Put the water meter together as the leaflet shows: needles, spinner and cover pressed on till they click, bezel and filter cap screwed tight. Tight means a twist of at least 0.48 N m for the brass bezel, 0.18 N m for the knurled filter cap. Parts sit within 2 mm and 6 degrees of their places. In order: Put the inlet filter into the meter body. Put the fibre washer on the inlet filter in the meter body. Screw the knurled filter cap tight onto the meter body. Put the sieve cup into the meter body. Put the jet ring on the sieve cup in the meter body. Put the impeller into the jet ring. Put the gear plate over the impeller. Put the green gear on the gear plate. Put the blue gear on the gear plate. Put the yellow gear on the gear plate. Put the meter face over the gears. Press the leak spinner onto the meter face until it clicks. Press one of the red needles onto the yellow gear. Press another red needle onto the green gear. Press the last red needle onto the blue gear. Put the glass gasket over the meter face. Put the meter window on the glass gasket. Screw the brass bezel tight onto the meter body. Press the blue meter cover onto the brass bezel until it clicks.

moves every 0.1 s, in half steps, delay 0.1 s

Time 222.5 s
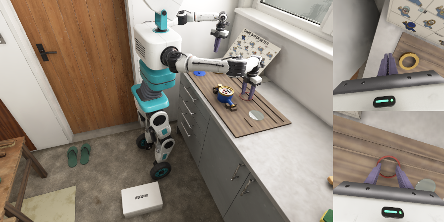C542 R639696509511599503540498408054e583610452 L604671625499600500574501432003e530609633

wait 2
R499486498
R495468498
R480444497501500502500
R460426494500502504500
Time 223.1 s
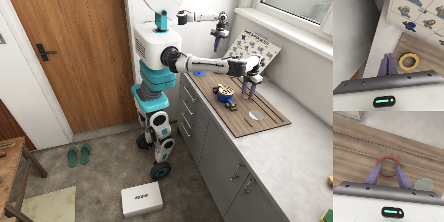C542 R638693508512599503540498408054e582609451 L604671625499600500574501432003e530609633

R438420490497502506500e475468470
R420426486496502509500e470470466
R405446483497502511500
R395468481497502511500
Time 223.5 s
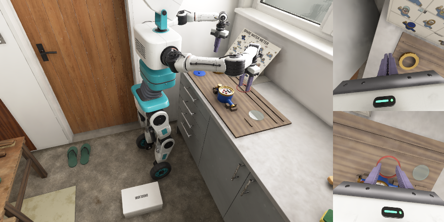C542 R626676506508600502539499408054e577603444 L604671625499600500574501432003e530609633

R395488481498502508500
R405500483498502508500
R433510488
R463516495
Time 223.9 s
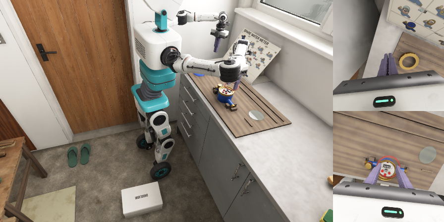C542 R604672503503600501538499407054e570605434 L604671625499600500574501432003e530609633

R486514499
R496506500
hold
hold
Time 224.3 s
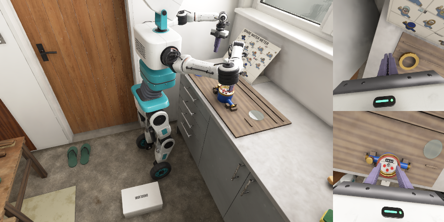C542 R599674502502600500538500407054e569607433 L604671625499600500574501432003e530609633

R500510500
R500520500
R500524500
R500520500
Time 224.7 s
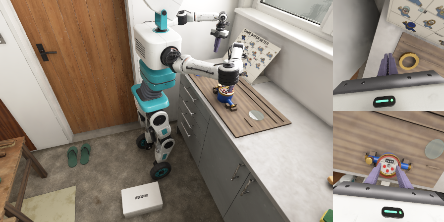C542 R599677502501600500538500407054e569607433 L604671625499600500574501432003e530609633

R500516500
R499514498
hold
R500504500
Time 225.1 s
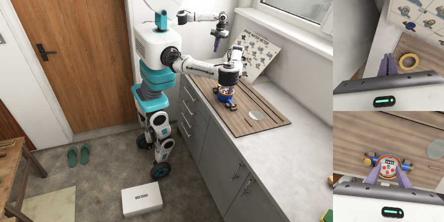C542 R599680502501600500538500407054e569609433 L604671625499600500574501432003e530609633

hold
hold
R500504500500500500496
hold
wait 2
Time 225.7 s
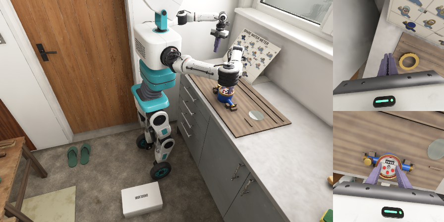C542 R599680502501600501538500407050e569609432 L604671625499600500574501432003e530609633

hold
hold
R500492500
R500478500e499488503
R512470489500500500540e495488498
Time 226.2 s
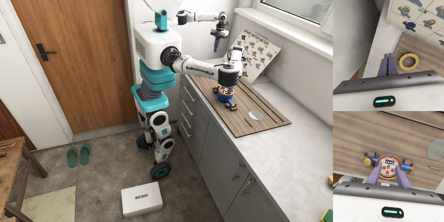C542 R599680502501600500538500407050e569609432 L604671625499600500574501432003e530609633

R531468470498500501540
R551476448501500502540
R570490431501500502540
R579504419498500501531
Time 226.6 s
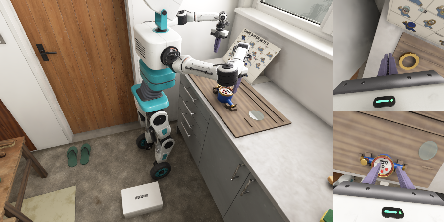C542 R606674496501600501538500407071e567608430 L604671625499600500574501432003e530609633

R581514418
R580524421
R579536422499498498500e508500507
R574546427
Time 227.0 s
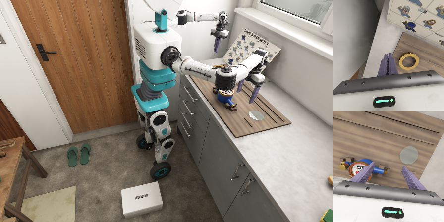C542 R623676478499600501538501407102e566611429 L604671625499600500574501432003e530609633

R567548435499500498500
R551544450
R531534470
R518522486
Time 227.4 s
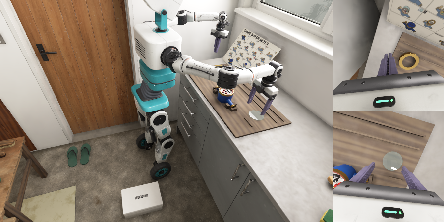C542 R636686464499600501538501408102e569612432 L604671625499600500574501432003e530609633

hold
R502502499
hold
hold
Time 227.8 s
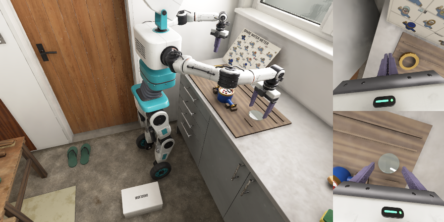C542 R639689462500600500539500408102e570612433 L604671625499600500574501432003e530609633

R503512501
R504524503
R504532503
R503534501e504514503
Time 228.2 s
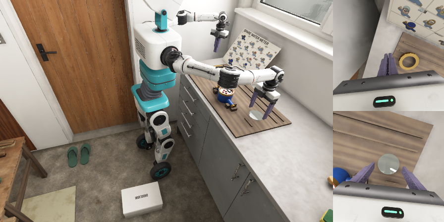C542 R639691463500600500538500408102e571613433 L604671625499600500574501432003e530609633

R502524499499500498500e502516499
R502512499e499508498
hold
hold
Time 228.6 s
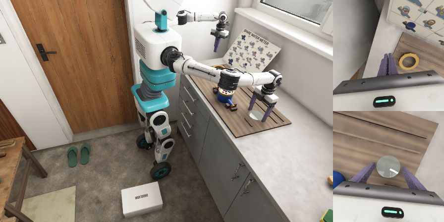C542 R640697463500600500539500408102e571615434 L604671625499600500574501432003e530609633

R500500500500500500482
hold
hold
hold
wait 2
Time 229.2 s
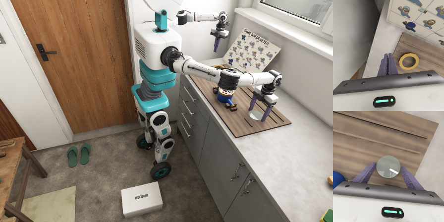C542 R640697463500600500539500408087e571615434 L604671625499600500574501432003e530609633

hold
hold
R498486501
R494468506
R477450521
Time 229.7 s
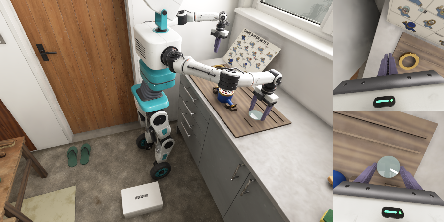C542 R639695463500600500538500408087e571615434 L604671625499600500574501432003e530609633

R460438540
R443438555
R431442566
R425448572
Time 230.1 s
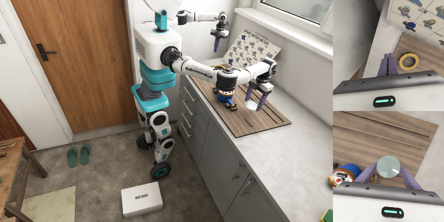C542 R630682472502600499538499408087e567613430 L604671625499600500574501432003e530609633

R422454575e498486501
R419466577e504482507
R420478579e508482511
R422488575e513484516
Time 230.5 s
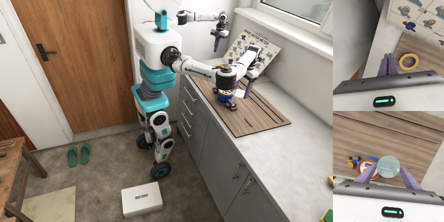C542 R613673489501600499538499408087e566611429 L604671625499600500574501432003e530609633

R429496567e515484519
R448506548
R470512529
R487508514
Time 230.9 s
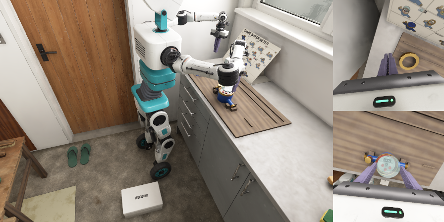C542 R600673501501600499538499408087e569608432 L604671625499600500574501432003e530610633

hold
hold
hold
R502508499500502500500
R503516501
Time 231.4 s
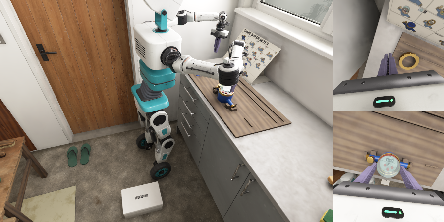C542 R599673502500600500539500408087e569607433 L604671625499600500574501432003e530609633

R503520501
R502520499
R500516500
R500512500
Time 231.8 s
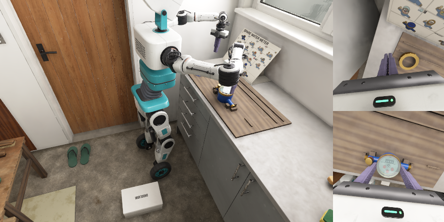C542 R599677502500600500538499407087e570609433 L604671625499600500574501432003e530609633

hold
hold
R500504500499500498500
hold
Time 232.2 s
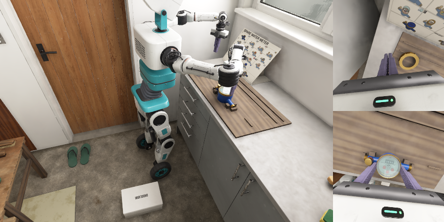C542 R599678502500600500538500407087e569609433 L604671625499600500574501432003e530609633

hold
R500504500498502501510
R500504500498502501508
R500504500499500498500
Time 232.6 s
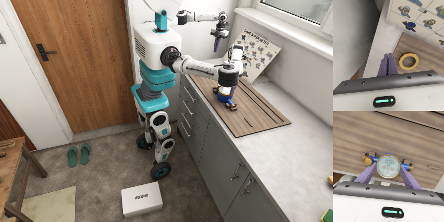C542 R599678502500600500537500407087e569609433 L604671625499600500574501432003e530610633

hold
R500500500 L499500498500496500540
R498486501 L501504488500480500540
R503470501 L503508480501458502540
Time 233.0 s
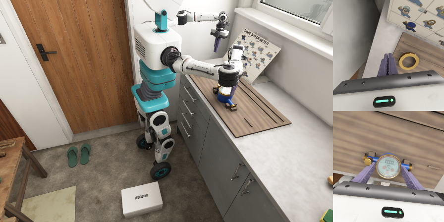C542 R599679502501600500537499407096e569609433 L604671625499600500574501433003e530610633

R520450496500500500500 L502510470499430503540
R538444491 L502510465499410503540
R540456490501500502500 L503510467499402503540
R530472493 L504510469499400503540
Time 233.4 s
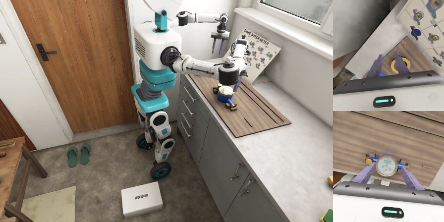C542 R604670501501600500537500407095e570607434 L604673619498600500597502475043e532610630

R516488496 L503510471498400501540
L503508471498402501537
L504508473498402501500
R500500500 L504508473498400501500
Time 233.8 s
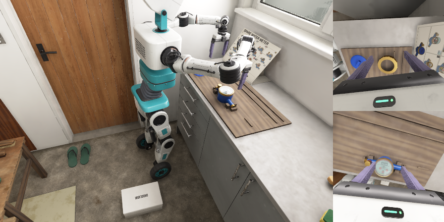C542 R608666500500600500538500407095e570606435 L605675612498600497588504548121e533611628

L505508475496400502500
L503508476496400500500
L505508475497400499500
L505508475497402499500
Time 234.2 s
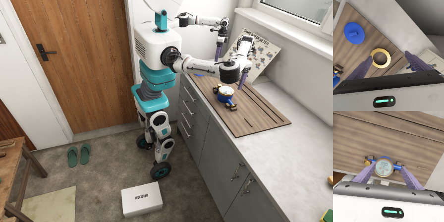C542 R608666500500600500538500407095e570606435 L606677607500600494531506595121e533611628

L505508475497402499500e497490504
L505508475497400499500e499484498
L505508475499400498500e500488496
L504512473499400498500e502492492
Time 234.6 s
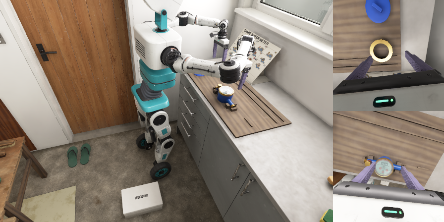C542 R608666500501600500538500407095e570606435 L607678601505600495458507590121e532609629

L505512470499402498500
L505516470499404498500
L505518475499422498500
L502518483499444498500
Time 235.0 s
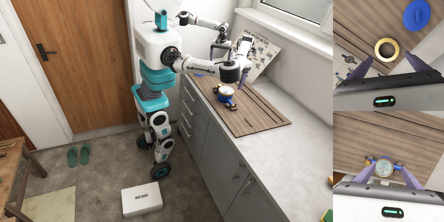C542 R608666500500600500538500407095e570606435 L608681595509600500408508538121e534608626

L501512493500470500500
L501504497500490500500
L500500500
hold
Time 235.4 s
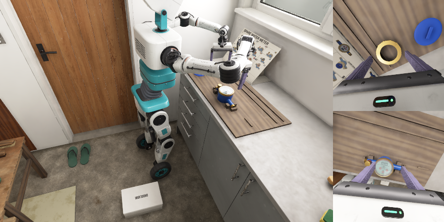C542 R608666500500600500538500407095e570606435 L608684593509600502401509512121e535608623

L500500500
L500510500
L502520499
L502532499
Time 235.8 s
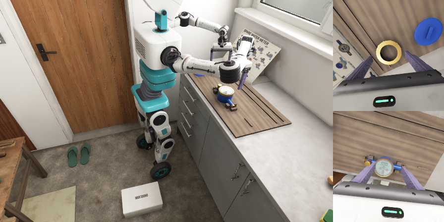C542 R608666500501600500538500407095e570606435 L608685593510600502401509512121e535609623

L503536501501500502500
L503536501
L503528501
L501518502
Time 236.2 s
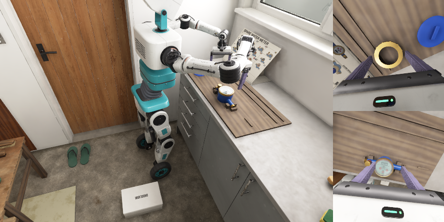C542 R608666500500600500537500407095e570606435 L609692593508600502401508512121e536613622

L500508500
hold
L500500500500500500477
L500500500
